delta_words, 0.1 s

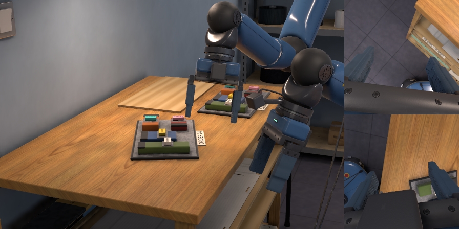R 83 376 1130, -14 94 -31, -99 -15 2, 93. L 175 434 926, -37 92 -14, -16 8 98, 94. Base. Camera 512, 0 31 95, 100 2 0

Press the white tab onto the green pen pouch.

R right 32 up 15 near 33 tipaway 1 tipleft 2 L right 0 B500500500
